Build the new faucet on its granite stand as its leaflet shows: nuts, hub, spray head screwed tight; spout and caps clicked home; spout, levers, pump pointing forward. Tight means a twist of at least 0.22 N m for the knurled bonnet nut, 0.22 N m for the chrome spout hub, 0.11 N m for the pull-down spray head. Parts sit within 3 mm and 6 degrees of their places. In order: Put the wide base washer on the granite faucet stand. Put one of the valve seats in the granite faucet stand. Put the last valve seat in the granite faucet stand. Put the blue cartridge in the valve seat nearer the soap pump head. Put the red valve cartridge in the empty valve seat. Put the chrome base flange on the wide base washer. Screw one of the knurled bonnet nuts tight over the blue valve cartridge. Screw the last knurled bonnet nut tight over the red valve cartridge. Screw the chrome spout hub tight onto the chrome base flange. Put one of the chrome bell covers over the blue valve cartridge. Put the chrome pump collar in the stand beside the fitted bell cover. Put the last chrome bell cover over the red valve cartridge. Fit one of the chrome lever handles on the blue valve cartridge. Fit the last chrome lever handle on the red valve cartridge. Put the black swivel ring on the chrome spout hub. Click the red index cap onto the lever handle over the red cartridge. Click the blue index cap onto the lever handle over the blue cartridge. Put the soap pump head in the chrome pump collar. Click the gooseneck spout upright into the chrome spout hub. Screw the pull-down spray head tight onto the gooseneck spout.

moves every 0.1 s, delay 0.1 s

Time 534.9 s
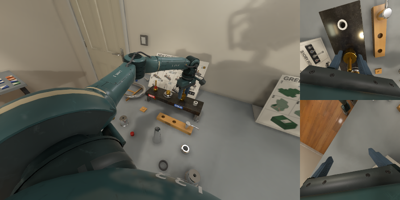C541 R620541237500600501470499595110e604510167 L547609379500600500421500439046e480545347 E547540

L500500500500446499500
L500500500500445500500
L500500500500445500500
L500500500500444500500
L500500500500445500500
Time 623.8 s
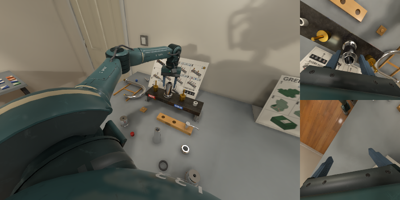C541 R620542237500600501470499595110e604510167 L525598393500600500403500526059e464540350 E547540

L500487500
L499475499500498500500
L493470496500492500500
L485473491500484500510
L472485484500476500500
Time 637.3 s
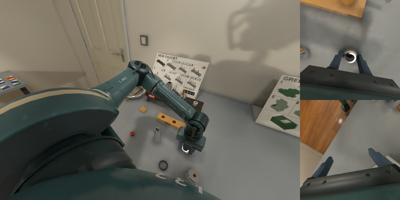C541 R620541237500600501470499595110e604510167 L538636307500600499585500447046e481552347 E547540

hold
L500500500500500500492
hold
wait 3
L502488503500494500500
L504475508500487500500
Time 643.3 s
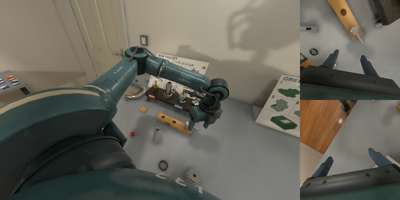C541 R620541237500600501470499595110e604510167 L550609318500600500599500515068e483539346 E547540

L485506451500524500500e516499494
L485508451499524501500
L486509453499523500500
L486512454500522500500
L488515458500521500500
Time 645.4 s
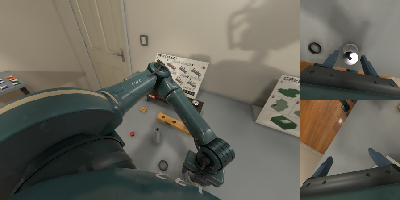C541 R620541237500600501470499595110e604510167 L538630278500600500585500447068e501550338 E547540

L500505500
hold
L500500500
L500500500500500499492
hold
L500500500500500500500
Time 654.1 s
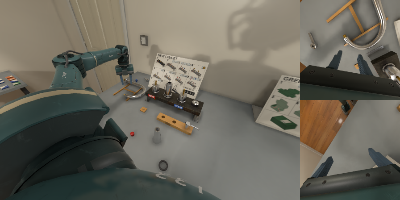C541 R620541237500600501470499595110e604510167 L451603407500600501598500518048e420543339 E547540

L459516478499520500500
L460516478499519500500
Re500500500 L460517478500519500500e473509474
L461517478500520500500
L462519478500520500500
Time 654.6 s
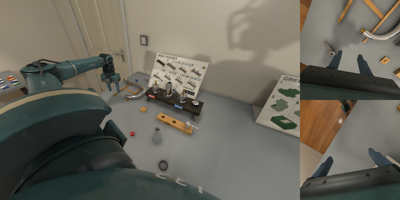C541 R620541237500600501470499595110e604510167 L429611395499600501598501482048e404547326 E547540

L463521479500519500500
L465524481500518500500
L474523486500515500500
L484519492499511500500e497504495
L493514497500506500500e499504498
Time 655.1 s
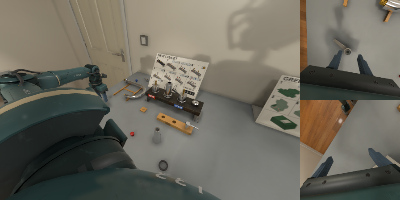C541 R620541237500600501470499595110e604510167 L412622385500600501587501451048e395549314 E547540

L499510500
L500506499500501501500
hold
L500500500500500500500
hold
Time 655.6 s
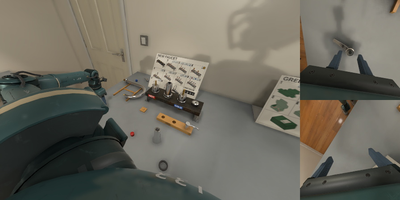C541 R620542237500600501470499595110e604510167 L410627384499600500584501446048e395550314 E547540

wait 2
L500509500500501500500
L500518500
L499518500499501500500
L499513500
hold
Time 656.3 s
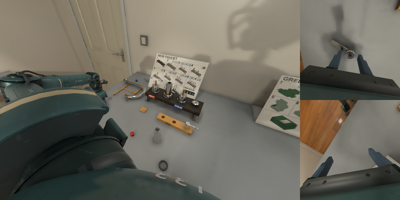C541 R620542237500600501470499595110e604510167 L410633384500600500583500445048e396550316 E547540

L500502500
hold
L500500500500500500492
hold
hold
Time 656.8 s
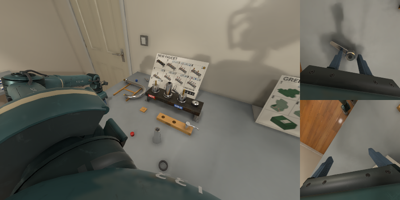C541 R620542237500600501470499595110e604510167 L410634384500600500583500445041e397550317 E547540

L500500500500500500492
hold
L500500500500500500492
hold
L500500500500500500492
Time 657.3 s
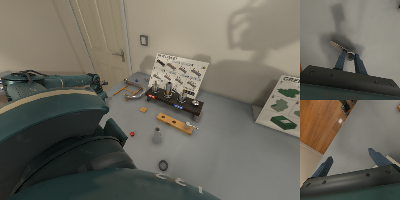C541 R620542237500600501470499595110e604510167 L410634384500600500583500445028e397550317 E547540

hold
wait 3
L505486500500496500500
L512473499500491500500
L525466499500485500500e496502493
L536468498500482500500e500501500
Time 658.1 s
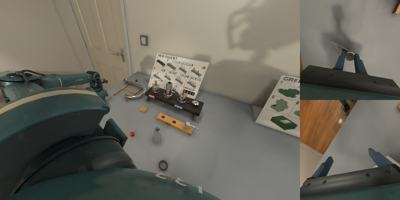C541 R620542237500600501470499595110e604510167 L412629384500600500587500450028e396549315 E547540

L544471499500480500500e504499506
L546476498500480500500
L548479498500481500500
L549481498500480500500
L549483498499480500500
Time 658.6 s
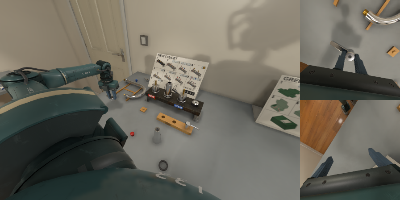C541 R620541237500600501470499595110e604510167 L434614383500600500598501482028e398549319 E547540

L550482498500480499500
L550482498500480499500
L550483498500480500500
L550483498500480500500
L550483498500480500500
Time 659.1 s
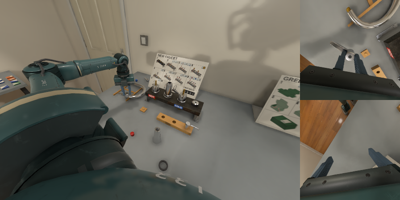C541 R620541237500600501470499595110e604510167 L460605383500600500598500518028e408546329 E547540

L549483498500480499500
L549483498500480500500
L550482498500480500500e536487520
L550482498500481500500
L549482498500481499500
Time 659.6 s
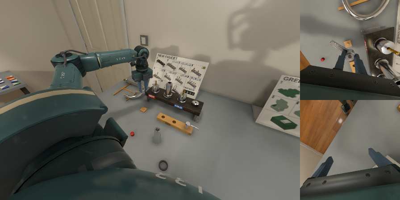C541 R620541237500600501470499595110e604510167 L486597382500600500585500552028e424541341 E547540

L549483497500480499500
L549483498500480500500
L550483498500480500500
L550483498500480500500
L549484498501480500500
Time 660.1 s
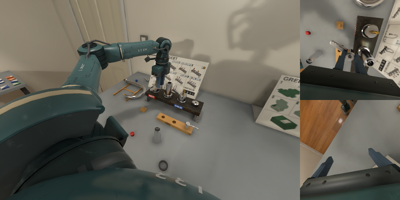C541 R620542237500600501470499595110e604510167 L512588381500600500562500579028e445535348 E547540

L550486498501480500500
L551488498500481499500e549489497
L549495498500481499500
L544502498501483500500
L530510498500487500500
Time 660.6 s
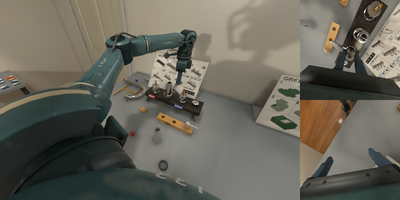C541 R620541237500600501470499595110e604510167 L538581380500600500530500595028e470530348 E547540

L515513499500491500500
L504513500
L501509501
hold
hold
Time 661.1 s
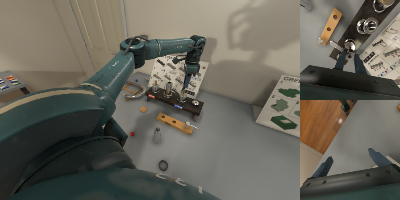C541 R620541237500600501470499595110e604510167 L547587380500600500516500599028e480533346 E547540

hold
hold
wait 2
L500507499
L499514498
L499522499500499500500
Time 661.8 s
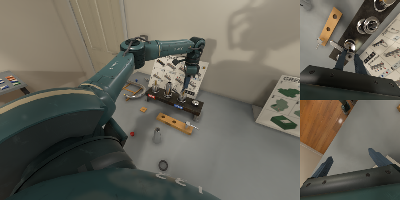C541 R620541237500600501470499595110e604510167 L547589380500600500517500599028e480533346 E547540

L500524500
L500523500
L500515500
L500508500
hold
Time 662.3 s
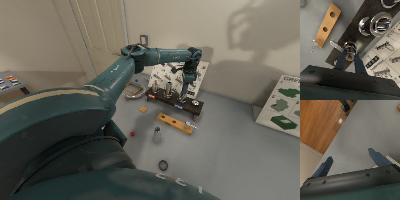C541 R620541237500600501470499595110e604510167 L547599379500600500516500599028e479538347 E547540

hold
hold
L500501500500500500517
hold
hold
hold
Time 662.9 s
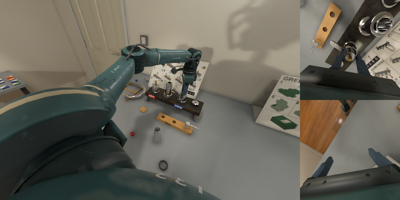C541 R620541237500600501470499595110e604510167 L547599380500600500516500599043e479538347 E547540

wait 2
L498493500500501500500
L495481500500502500500
L484472499500505501504
L467471499500509502500
L453474499501511502500
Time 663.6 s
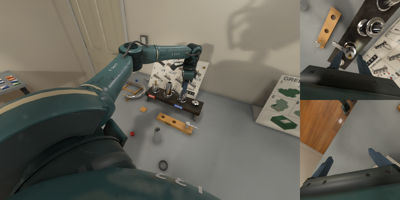C541 R620541237500600501470499595110e604510167 L544593379500600500519500598045e476535348 E547540

L448479499501512502500
L446482499501512503500
L445484499500512503500
L444487499500512503500
L443490499501512503500
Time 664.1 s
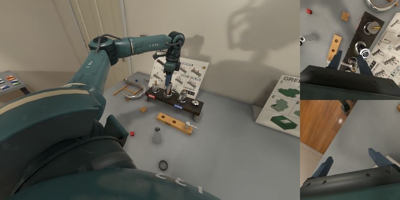C541 R620541237500600501470499595110e604510167 L518582379496600503539499592049e451532348 E547540

L443492500501513503500
L444495499501512503500
L443498499501512503500
L443501499502512503500
L443503500502512503500
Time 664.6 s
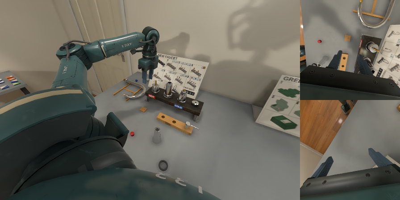C541 R620541237500600501470499595110e604510167 L488578378493600506559499581049e426536341 E547540

L444505500501512503500
L444506499501512502500
L444507499502512502500
L449507499502511502500e472521471
L457507500502509502500
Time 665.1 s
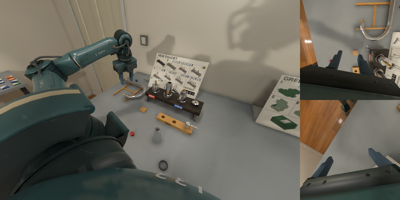C541 R620541237500600501470499595110e604510167 L459581377491599511575499566049e406546328 E547540

L473505500501506501500
L487502500
L497500500500501501500
hold
hold
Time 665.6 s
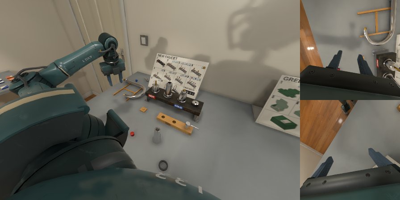C541 R620541237500600501470499595110e604510167 L446583377491599514581500558049e400552320 E547540

B499501499
B496503494
B492507488
B489510481
B485514474
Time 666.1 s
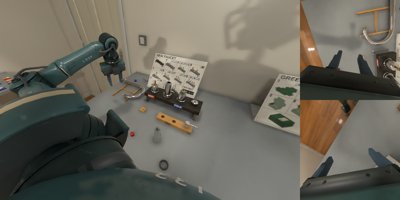C541 R620541237499600501470499595110e605510168 L446583377490599514581500558049e399551320 E547540

B481517467
L500500500 B478521461
B475524456
B472528450
B469530445
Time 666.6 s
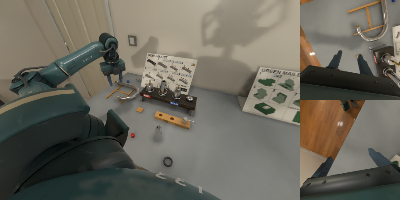C541 R620541237500600501470499595110e607510169 L446583377490599514581500558049e400551319 E547540

B466533440
B464535436
B462538432
B461540429
B459541426
